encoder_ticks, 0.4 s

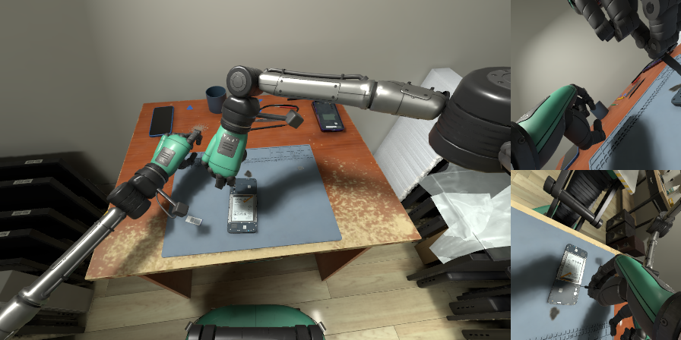R joints 93 16 -95 82 113 -76 -103, 438 60 845, 22 12 -97, -93 33 -17, 0, tips 15 36 125, 21 47 122, 4 52 123, -9 33 67, -19 34 62. L joints 4 39 -20 109 -20 -3 45, 555 162 822, 74 -24 -63, -53 37 -76, 11, tips 17 -29 106, 18 -65 108, 7 -44 74, -10 -40 66, -21 -39 60. Torso joints 217. Base. Head 0 44. Camera 148 0 1258, 60 0 -80, 0 -100 0
3101,2229,969,2984,3338,1180,874,0,15,36,125,21,47,122,4,52,123,-9,33,67,-19,34,62,2095,2488,1824,3293,1824,2011,2564,11,17,-29,106,18,-65,108,7,-44,74,-10,-40,66,-21,-39,60,217,0,0,2048,2050,2548

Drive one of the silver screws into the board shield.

3100,2264,967,3038,3308,1257,1026,0,15,41,123,21,46,121,4,50,122,-9,32,68,-19,33,63,2096,2488,1824,3293,1825,2011,2564,11,17,-28,106,18,-65,108,7,-44,74,-10,-40,66,-21,-39,60,217,0,0,2048,2050,2547
